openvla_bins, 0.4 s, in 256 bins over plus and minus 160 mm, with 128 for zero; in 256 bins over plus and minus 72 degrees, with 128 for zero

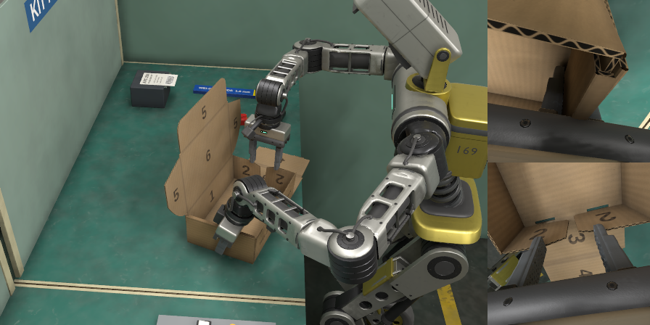R 56 -4 1550, -4 81 59, -91 -27 31, 59. L -52 200 1396, -31 67 67, -40 55 -73, 13. Base. Camera 1028, 3 -80 -60

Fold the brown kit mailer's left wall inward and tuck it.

137 109 120 129 113 118 60 128 120 122 128 128 128 20 128 128 128
